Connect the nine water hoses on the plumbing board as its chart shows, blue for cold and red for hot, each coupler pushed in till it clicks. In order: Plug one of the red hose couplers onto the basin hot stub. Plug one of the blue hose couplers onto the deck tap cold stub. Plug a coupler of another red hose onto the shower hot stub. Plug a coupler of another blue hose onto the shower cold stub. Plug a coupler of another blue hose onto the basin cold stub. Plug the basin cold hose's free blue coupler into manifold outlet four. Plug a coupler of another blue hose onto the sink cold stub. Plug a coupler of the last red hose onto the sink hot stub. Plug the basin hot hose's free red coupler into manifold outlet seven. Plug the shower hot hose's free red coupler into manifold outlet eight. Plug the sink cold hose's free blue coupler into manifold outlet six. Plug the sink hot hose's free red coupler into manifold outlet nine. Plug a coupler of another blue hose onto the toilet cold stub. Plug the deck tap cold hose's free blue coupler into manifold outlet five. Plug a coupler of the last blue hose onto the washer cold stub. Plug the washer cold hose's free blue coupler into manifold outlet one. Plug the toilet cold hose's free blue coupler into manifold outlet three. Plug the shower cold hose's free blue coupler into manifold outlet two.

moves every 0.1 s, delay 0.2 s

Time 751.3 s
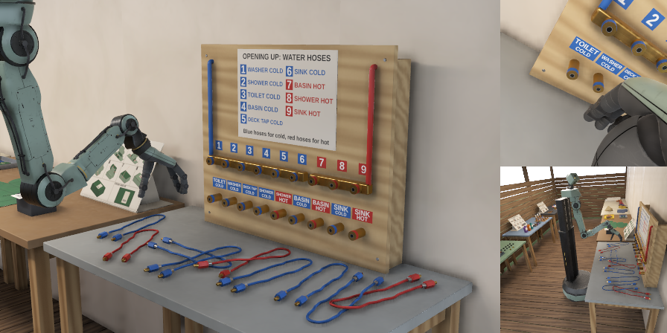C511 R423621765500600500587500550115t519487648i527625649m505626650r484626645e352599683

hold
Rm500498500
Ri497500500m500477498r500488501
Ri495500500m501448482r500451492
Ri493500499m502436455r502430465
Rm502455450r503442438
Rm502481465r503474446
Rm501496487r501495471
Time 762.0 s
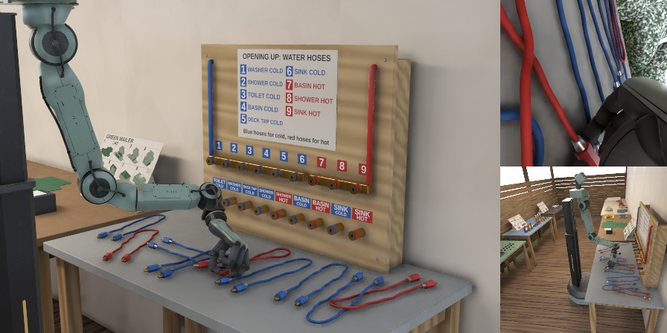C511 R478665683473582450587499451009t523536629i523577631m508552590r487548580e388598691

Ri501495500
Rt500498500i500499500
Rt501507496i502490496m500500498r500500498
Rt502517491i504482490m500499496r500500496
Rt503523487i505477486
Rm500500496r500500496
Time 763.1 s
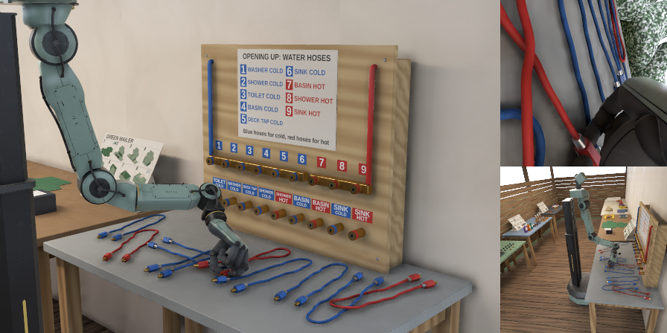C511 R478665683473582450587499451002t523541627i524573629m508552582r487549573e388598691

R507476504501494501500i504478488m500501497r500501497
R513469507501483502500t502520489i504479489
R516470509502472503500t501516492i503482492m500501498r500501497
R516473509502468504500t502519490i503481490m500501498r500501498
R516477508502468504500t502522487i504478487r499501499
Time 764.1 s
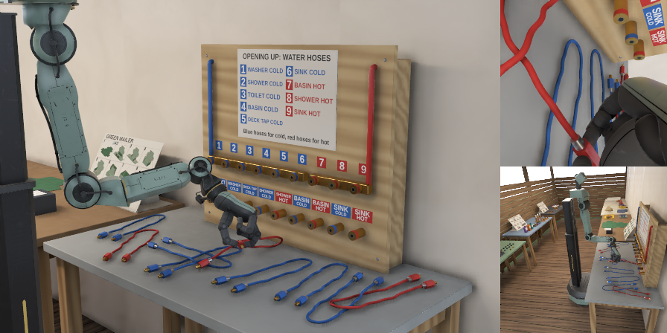C511 R492644690507583445596510527003t523540628i524572630m508554575r486551567e379600685

R514486507500472502500
R514486507500472503500
R515485507500471503500
R516485508499470503500
R516485509499469503500
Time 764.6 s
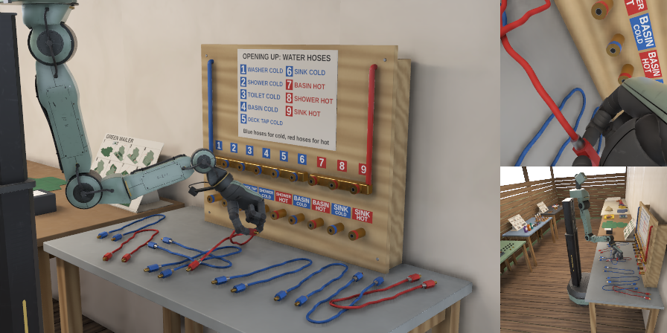C511 R501635695531584455568514572003t523541628i524572630m508554575r486551567e384599684

R517484509498467503500
R517484509498466503500
R518483509498466503500
R519483510498467502500
R519482510497467502500
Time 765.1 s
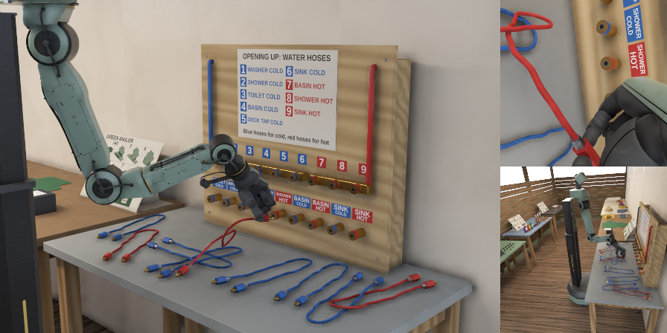C511 R511627701549584476513520597003t523541628i524572630m508554575r486551567e403594683

R520481511497466502500
R521480511497466501500
R521480511497469501500
R521481512497472500500
R515486509498481500500
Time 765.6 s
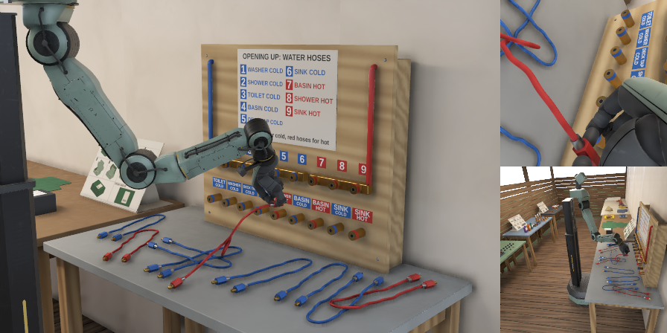C511 R522617708555584505453526584003t523541628i524572630m508554575r486551567e428579682

R506493504499492501500
hold
Rt501518490i503481491r500501499
Rt500514492i502485493m500501498r500501498
Rt500510495i501489496
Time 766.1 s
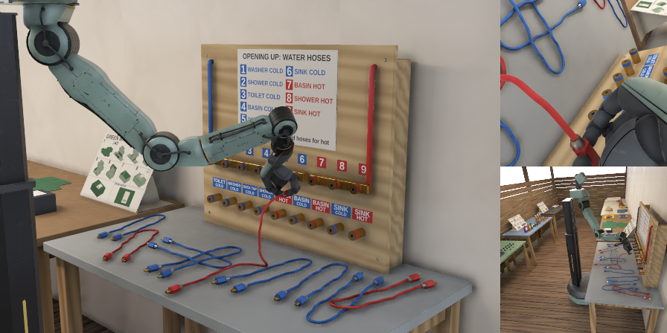C511 R527612712552584516434527570003t523541628i525572630m508554575r486551567e437572683

Rt501509496i500490495m500500499r501500500
R501501500m500499501
hold
hold
hold
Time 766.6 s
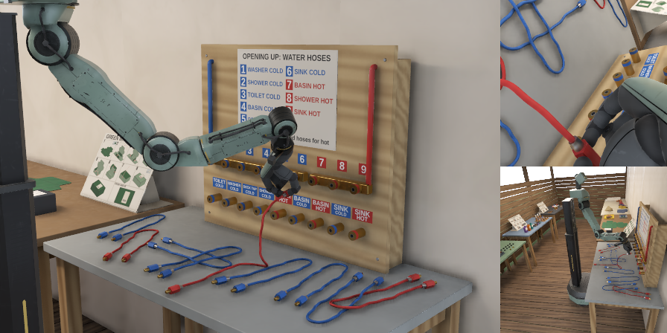C511 R527612712552584515435527571004t522540628i524572630m508554574r487552566e437572683

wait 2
R501499499
R507498495
R515498492
R520499501
R520501512t501512494i502489494m500500501r500500501
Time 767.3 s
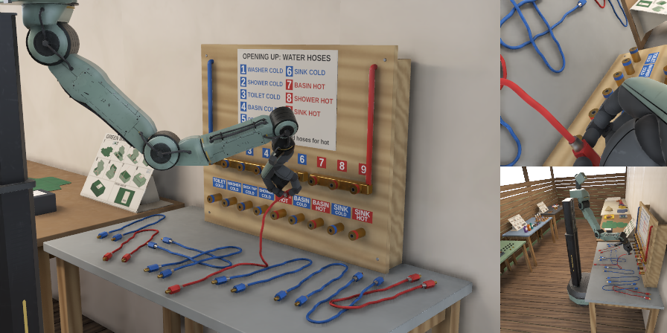C511 R529612710552584515435527571004t522540628i524572630m508554575r487552566e440569682

R512501512t502514493i503487493
R503500505t502516492i503485492
hold
R499499499500500499500t501511495i501489495m500501499r499500499
Rt501510495i502490495
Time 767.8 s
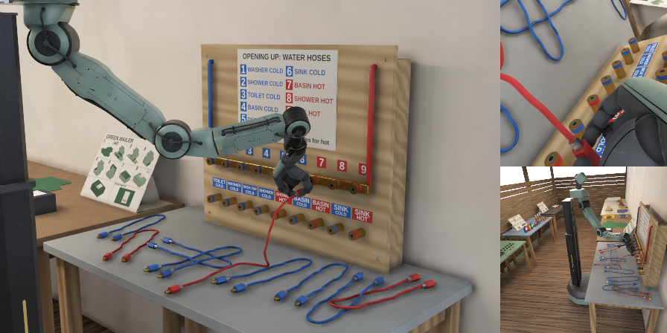C511 R536612714552584515435527571003t522540628i525571630m508554575r487552567e444564684

hold
Rm500499501r500500501
hold
hold
R499499500
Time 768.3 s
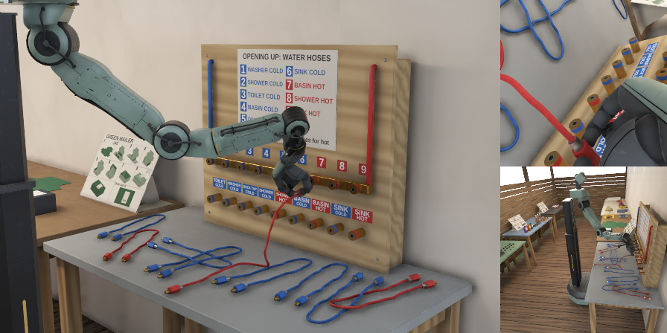C511 R536612714552584515435528571004t522540628i525571630m508555575r486552566e444565684

hold
hold
hold
hold
hold
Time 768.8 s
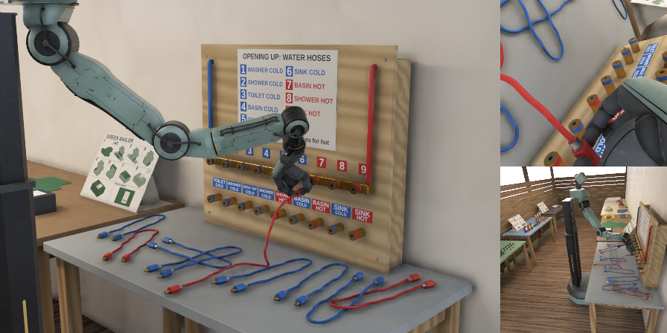C511 R536612714552584515435528571004t522540628i525571630m508554576r486552567e444565684

hold
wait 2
R500501500
R500506500e501505500
R500513500e501513500
R500520500e500519500
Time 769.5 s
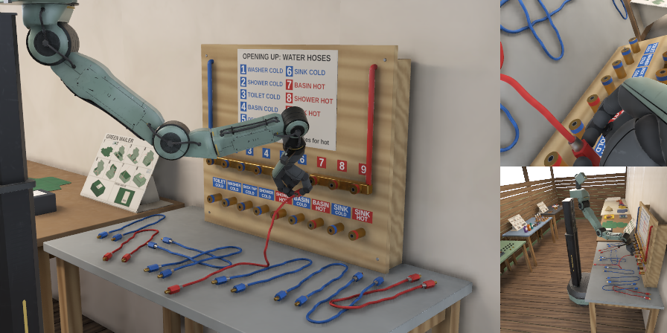C511 R536613714552584515435528571004t522540628i525571630m508554576r486552567e444566684

R500524500e500520500
R500523500e500520500
R500519500e500520500
R500518500e501520500
R500520500e500520500
